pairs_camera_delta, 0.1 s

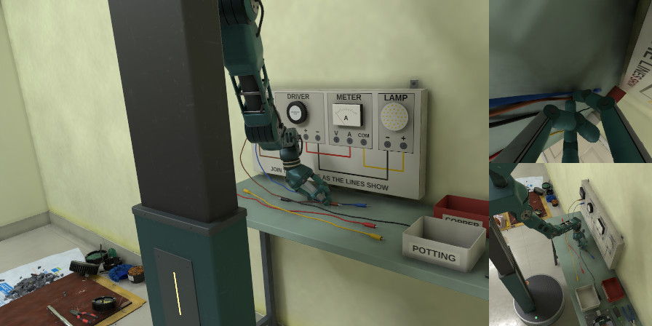R 264 127 1363, 70 70 -16, 54 -66 -53, 18, tips 0 30 106, 11 7 154, -7 4 153. Base. Camera 1357, -9 -96 -26

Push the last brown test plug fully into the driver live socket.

position x=+0 y=+3 z=+0 rotation rx=-0.2 ry=+0.0 rz=+0.3 grip=-15 thumb thumb_x=+0 thumb_y=+0 thumb_z=+0 index index_x=-12 index_y=-7 index_z=-6 middle middle_x=+15 middle_y=-9 middle_z=-10 | base forward=+0 left=+0 turn_left=+0.0
